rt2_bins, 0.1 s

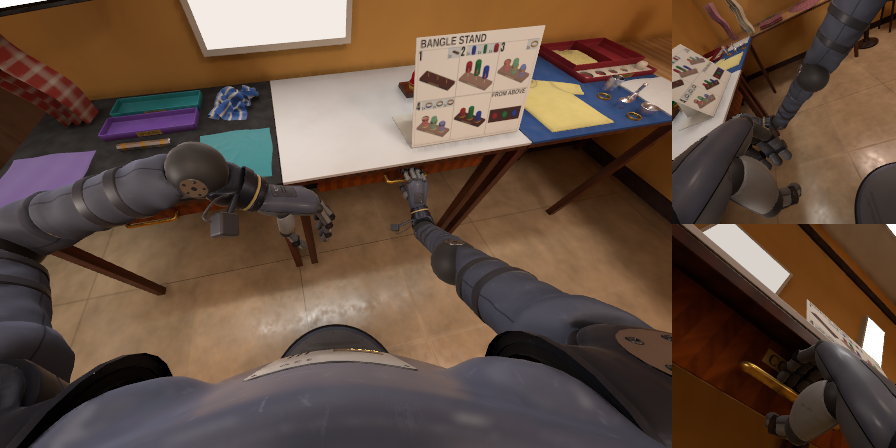R 699 -284 681, 95 15 -27, 26 4 96, 39, tips 14 19 124, 21 71 124, 4 75 124, -13 74 122, -28 77 109. L 329 30 913, -21 -18 -96, -35 93 -10, 29, tips 15 -25 124, 21 -69 125, 4 -69 125, -13 -69 122, -28 -71 109. Base. Head -3 58. Camera 118 -4 1301, 53 -3 -85, -5 -100 0

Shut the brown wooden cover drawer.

0 128 128 128 128 128 128 128 128 128 128 128 128 128 128 128 128 128 128 128 128 128 128 128 128 128 128 128 128 178 128 128 128 128 128 128 128 128 128 128 128 128 128 128 128 128 128 128 128 128
